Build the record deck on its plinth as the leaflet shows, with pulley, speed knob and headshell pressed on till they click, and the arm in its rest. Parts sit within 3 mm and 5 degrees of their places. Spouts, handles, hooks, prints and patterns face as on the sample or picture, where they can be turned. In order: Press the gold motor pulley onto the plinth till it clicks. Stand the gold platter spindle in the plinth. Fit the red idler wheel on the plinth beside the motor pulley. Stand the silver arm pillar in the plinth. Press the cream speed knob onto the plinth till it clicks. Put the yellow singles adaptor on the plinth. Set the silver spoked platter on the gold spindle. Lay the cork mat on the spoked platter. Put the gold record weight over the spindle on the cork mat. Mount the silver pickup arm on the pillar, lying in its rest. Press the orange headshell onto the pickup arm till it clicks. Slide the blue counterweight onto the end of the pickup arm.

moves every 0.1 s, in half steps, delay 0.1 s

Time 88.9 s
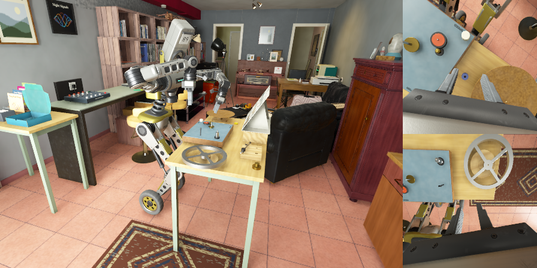C522 R486572543500600500493500400031e425535509 L531615658470595498495500600053e534552728

L599502533501514479500
L599508533501514477500e497494503
L596518534499514478500e497496503
L591530531498512480500e499502502
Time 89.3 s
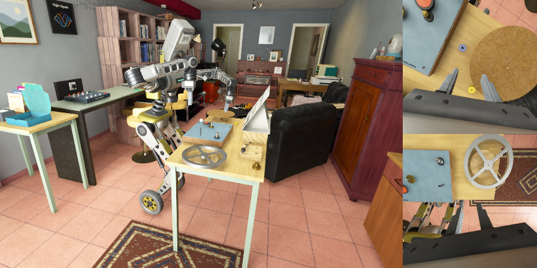C522 R486572543500600500493500400031e425535509 L552615665485599501505500600053e532551730

L582546527500510481500
L571556522499510483500
L553560518498508487500
L540556513499506491500
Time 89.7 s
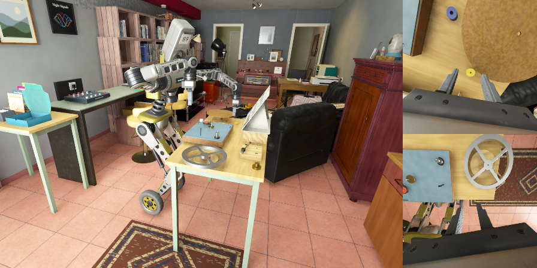C522 R486572543500600500493500400031e425535509 L569626671497600501513500599053e533553729

L525542508500504494500
L514528503
L506514502
L502504501
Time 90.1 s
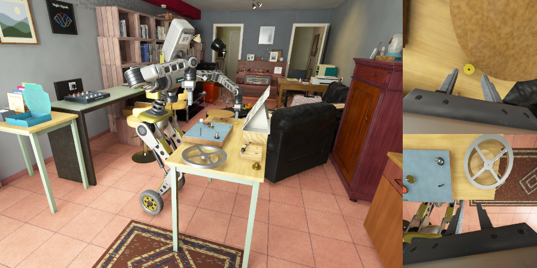C522 R486572543500600500493500400031e425535509 L574634672501600500515499599053e534556728

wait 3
L501506498
L499514497
L499524497
L499530497497500501500
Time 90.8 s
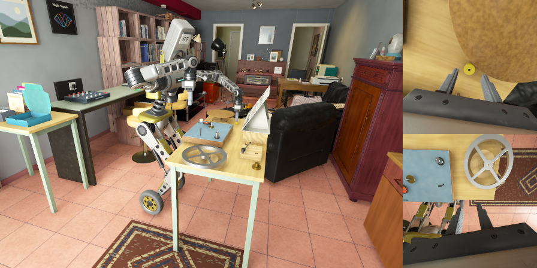C522 R486572543500600500493500400031e425535509 L574635672501600500515499599053e534557727

L501530498
L500528500
L500520500
L500510500
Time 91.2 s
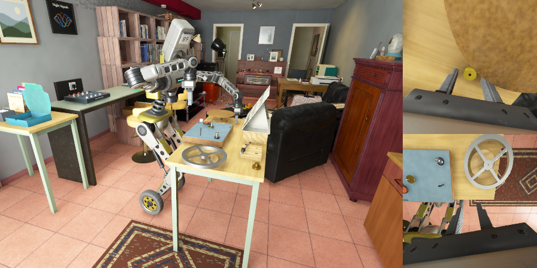C522 R486572543500600500493500400031e425535509 L574642672500600499515501599053e535559726

L501504498
hold
L500500500
L500500500500500500465
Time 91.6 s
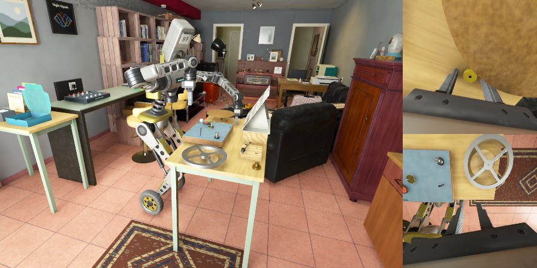C522 R486572543500600500493500400031e425535509 L574643671500600499515501599053e535560726

hold
hold
hold
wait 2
L500492500
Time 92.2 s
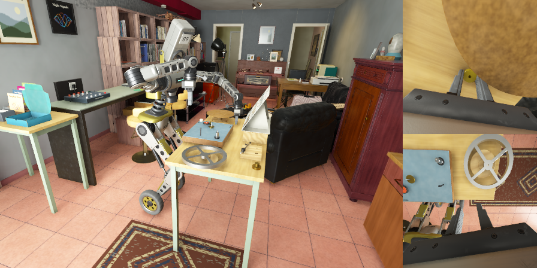C522 R486572543500600500493500400031e425535509 L574643672500600499515501599028e535560726

L500484500
L499470497
L496454492
L493438483
